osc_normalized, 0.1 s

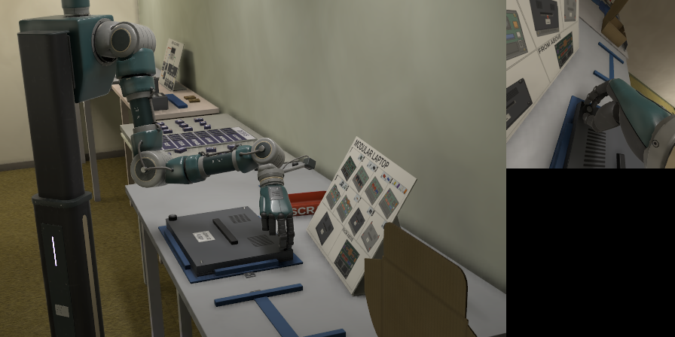R -54 -636 48, -2 -1 -100, -84 -54 2, 15, tips 14 34 124, 24 63 125, 6 64 125, -10 43 56, -22 42 51. Base. Camera -1530 -1276 704, 86 42 -28, 42 -91 -4

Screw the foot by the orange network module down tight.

[0.003, 0.000, 0.000, 0.001, 0.000, -0.007, 0.99, 0.000, 0.000, 0.000, 0.000, 0.000, 0.000, 0.000, 0.000, 0.000, 0.000, 0.000, 0.000, 0.000, 0.000, 0.000, 0.000, 0.000, 0.000]
